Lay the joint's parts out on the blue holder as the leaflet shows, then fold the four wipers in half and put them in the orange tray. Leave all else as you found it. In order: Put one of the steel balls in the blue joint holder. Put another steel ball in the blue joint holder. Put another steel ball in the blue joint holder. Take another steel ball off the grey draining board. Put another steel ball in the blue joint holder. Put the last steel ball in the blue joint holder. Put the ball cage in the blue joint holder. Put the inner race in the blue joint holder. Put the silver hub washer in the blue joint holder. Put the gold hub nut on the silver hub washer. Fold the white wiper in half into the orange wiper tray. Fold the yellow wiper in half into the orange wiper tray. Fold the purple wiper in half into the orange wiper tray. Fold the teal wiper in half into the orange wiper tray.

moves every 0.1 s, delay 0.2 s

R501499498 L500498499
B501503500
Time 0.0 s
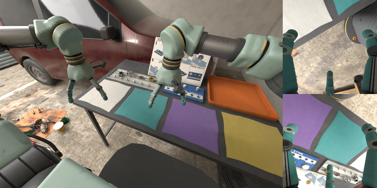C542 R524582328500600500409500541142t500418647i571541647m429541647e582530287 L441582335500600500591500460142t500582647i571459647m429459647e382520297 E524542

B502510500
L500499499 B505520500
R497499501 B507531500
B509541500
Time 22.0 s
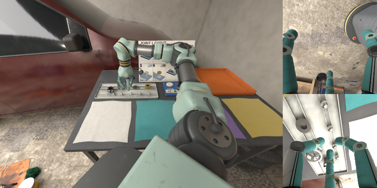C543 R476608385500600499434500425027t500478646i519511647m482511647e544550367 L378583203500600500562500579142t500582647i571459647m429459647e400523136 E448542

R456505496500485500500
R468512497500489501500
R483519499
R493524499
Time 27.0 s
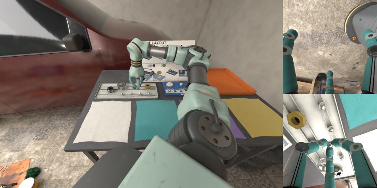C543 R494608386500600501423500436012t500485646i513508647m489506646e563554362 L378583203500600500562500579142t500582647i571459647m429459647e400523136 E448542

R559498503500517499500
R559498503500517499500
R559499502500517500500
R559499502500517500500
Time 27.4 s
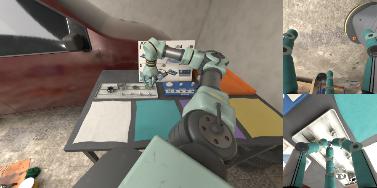C543 R516608388500600500411500455012t500485646i513507647m489506646e578557355 L378583203500600500562500579142t500582647i571459647m429459647e400523136 E448542

R559499502500518500500e531512473
R558499502500517499500e528513474
R556499502500517499500
R551499502500515499500
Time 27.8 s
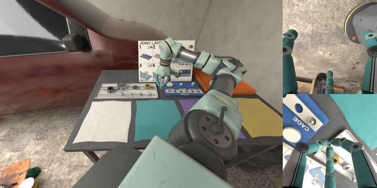C543 R535608389500600500404500473012t500485646i513507647m489506646e590560346 L378583203500600500562500579142t500582647i571459647m429459647e399523136 E448542

R546501502500514500500
R534507501500510500500
R523513500500507500500
R512518500
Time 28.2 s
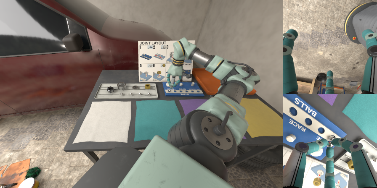C543 R553608390500600500400500491012t500485646i513507647m489506646e598564338 L378584204500600500562500579142t500582647i571459647m429459647e399523137 E448542

R505519500
R501516499
R500512499
Ri492496496m506498497
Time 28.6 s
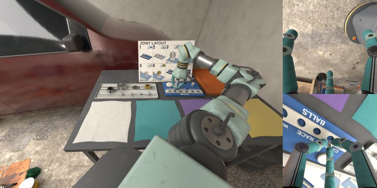C543 R559614390500600500400500498012t500485646i513507647m489506646e601565335 L378584204500600500562500579142t500582647i571459647m429459647e399523137 E448542

R500502499
hold
hold
hold
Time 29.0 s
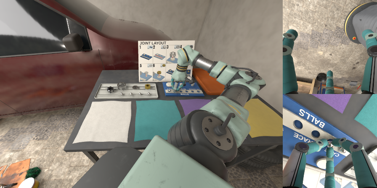C543 R559617390500600500400500497012t500486646i513508647m489507646e601566334 L378584204500600500562500579142t500582647i571459647m429459647e399523137 E448542

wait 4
Rt500503499i496497499m503499499
Rt500499500i499500500m501500500
Rt500498500i501501500m499501500
R500499498t500497500i503501500m498501500
Rt500497500i504502500m497502500
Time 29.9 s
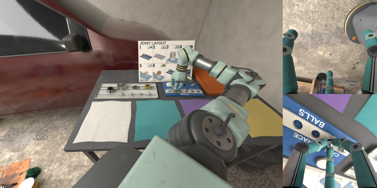C543 R559617390500600500400500497014t500485646i513508647m488507646e601566334 L378584204500600500562500579142t500582647i571459647m429459647e399523137 E448542

Rt500496500i505503500m495503500
Ri505503500
Rt500498500
Ri501501500m498501500
